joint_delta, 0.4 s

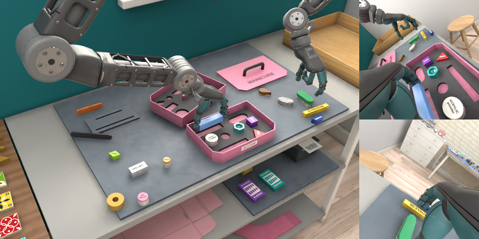R joints -8 74 -73 123 52 -64 -123, -17 -324 841, 0 -1 -100, -100 3 0, 81, tips 15 -1 125, 24 94 125, 6 94 126, -10 40 66. L joints -1 50 -91 120 -9 -33 9, 20 57 827, 1 1 -100, -7 100 1, 88, tips 14 4 124, 24 -99 125, 7 -99 125, -10 -43 56. Torso joints 533. Base. Camera -685 594 1560, 66 -40 -64, -52 -86 0

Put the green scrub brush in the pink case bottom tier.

R500499500500500500500500t500500500i500500500m500500500r500500500 L527480479458531525467485t501486502i500506501m500507500r500500500 B500500500
